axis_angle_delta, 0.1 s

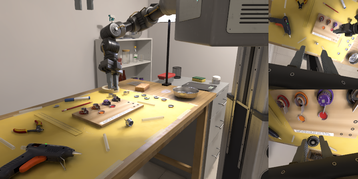R 381 -294 116, -10 54 -84, -56 -73 -40, 31. L 440 -79 440, 2 -14 -99, -50 -86 10, 42. Base. Camera 291 580 357, -1 -96 -28, -100 1 0

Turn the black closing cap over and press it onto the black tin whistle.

right position: -0.1 -8.0 -3.7; rotation: -0.98 -0.20 0.07 25.7; gripper: 2.6
left position: 0.0 0.0 0.0
base: 0.0 0.0 0.0
